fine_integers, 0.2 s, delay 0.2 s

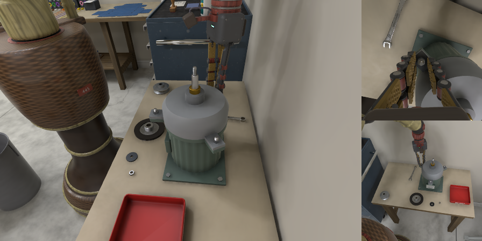R 696 112 908, 0 -8 -100, 74 -68 5, 20. Camera 881 -316 1191, -45 60 -66, 83 55 -6
69623,11236,90773,28099,12305,-569,2042

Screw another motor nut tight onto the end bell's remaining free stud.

69612,11222,89991,25077,17822,-766,944
